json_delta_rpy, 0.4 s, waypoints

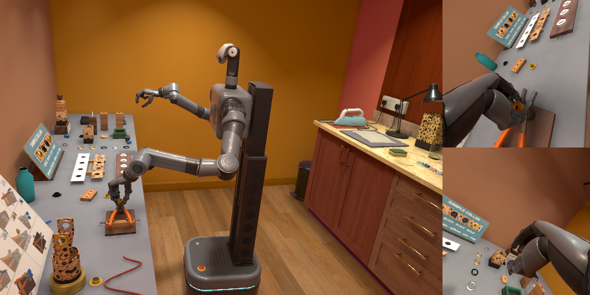R 527 -396 310, 57 -9 -82, 80 -14 58, 26, tips 16 25 124, 25 68 124, 6 68 124, -13 40 66. L 569 395 76, 3 5 -100, -85 53 0, 19, tips 18 -27 123, 25 -63 125, 6 -62 125, -14 -43 56. Base. Camera 421 1690 809, -19 -92 -34, -98 17 9

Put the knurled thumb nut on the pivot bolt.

{"right": {"position": {"x": 1.2, "y": 0.4, "z": -0.3}, "rotation": {"roll": -0.1, "pitch": 0.2, "yaw": 0.4}, "grip": 0.28, "thumb": {"thumb_x": 0.0, "thumb_y": 0.1, "thumb_z": 0.0}, "index": {"index_x": 0.2, "index_y": -0.6, "index_z": 0.0}, "middle": {"middle_x": 0.0, "middle_y": 0.1, "middle_z": 0.0}, "ring": {"ring_x": -0.2, "ring_y": -0.2, "ring_z": -0.6}}, "left": {"position": {"x": 0.0, "y": 0.9, "z": -0.8}, "rotation": {"roll": 0.0, "pitch": 2.1, "yaw": -49.1}, "grip": 0.05, "thumb": {"thumb_x": 0.8, "thumb_y": -12.6, "thumb_z": -3.1}, "index": {"index_x": 0.0, "index_y": 6.4, "index_z": -2.1}, "middle": {"middle_x": 0.0, "middle_y": 6.6, "middle_z": -2.3}, "ring": {"ring_x": 0.2, "ring_y": -0.1, "ring_z": 0.0}}, "base": {"forward": 0.3, "left": 0.0, "turn_left": 0.0}}
